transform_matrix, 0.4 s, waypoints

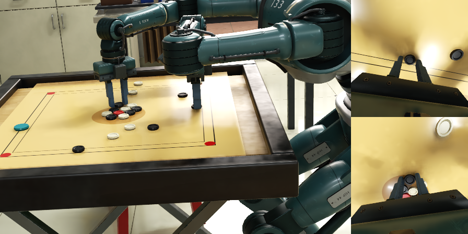R 558 -72 17, 0 0 -100, -87 -49 0, 30. L 333 -22 18, 0 0 -100, -1 -100 0, 35. Base. Camera 330 1510 527, 4 -94 -34, -100 -2 -7
right matrix: 0.495 -0.869 0.004 0.558 -0.869 -0.495 0.002 -0.072 0.000 -0.004 -1.000 0.017; gripper: 0.030
left matrix: 1.000 -0.007 -0.002 0.333 -0.007 -1.000 -0.001 -0.022 -0.002 0.001 -1.000 0.018; gripper: 0.035
base: 0.000 0.000 0.000

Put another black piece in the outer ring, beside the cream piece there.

right matrix: 0.495 -0.869 0.005 0.557 -0.869 -0.495 0.002 -0.069 0.000 -0.005 -1.000 0.014; gripper: 0.029
left matrix: 1.000 -0.004 -0.002 0.332 -0.004 -1.000 -0.002 -0.023 -0.002 0.002 -1.000 0.014
